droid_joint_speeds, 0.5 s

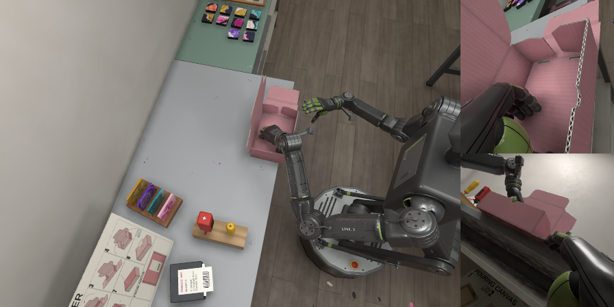R joints 0 18 13 78 120 -67 -101, 469 -231 765, 57 67 -47, 30 36 88, 96, tips 15 -31 112, 21 123 112, 4 124 114, -13 125 110, -29 119 90. L joints 55 17 -48 90 44 -78 14, 553 19 867, 1 0 -100, -80 60 -1, 60, tips 14 -8 124, 21 -82 125, 4 -84 125, -13 -85 122, -28 -87 109. Torso joints 360. Base. Camera 432 629 2025, 20 -38 -90, -89 -45 -1

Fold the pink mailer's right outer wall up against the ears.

[0.20, -0.16, 0.00, -0.10, -0.05, 0.18, -0.05, 0.00, 0.001, 0.020, 0.012, 0.000, -0.012, 0.006, 0.001, -0.005, 0.003, 0.000, -0.011, 0.008, 0.002, -0.010, 0.009, 0.00, 0.00, 0.00, 0.00, 0.00, 0.00, 0.00, 0.38, 0.000, 0.000, 0.000, 0.000, 0.000, 0.000, 0.000, 0.000, 0.000, 0.000, 0.000, 0.000, 0.000, 0.000, 0.000, 0.000, 0.000, 0.000, 0.000]
